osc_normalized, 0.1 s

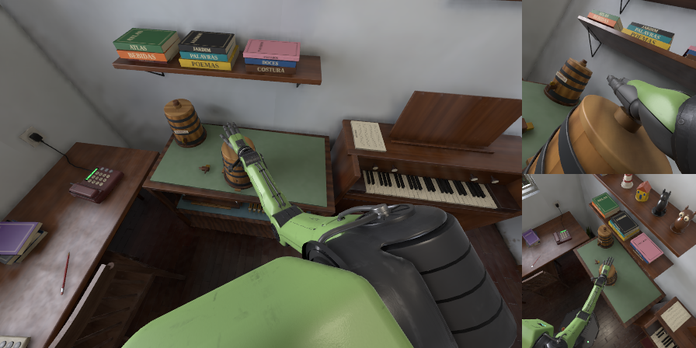R 696 -147 991, 55 1 -84, 84 0 55, 30, tips 56 104 74, 27 143 97, 4 153 102, -18 145 97. Base. Camera 113 -29 1646, 50 -22 -84, -41 -91 0

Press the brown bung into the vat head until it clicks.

[-0.006, -0.002, 0.000, 0.000, 0.000, 0.000, 0.38, 0.000, 0.000, 0.000, 0.000, 0.000, 0.000, 0.000, 0.000, 0.000, 0.000, 0.000, 0.000, 0.000, 0.000, 0.000]
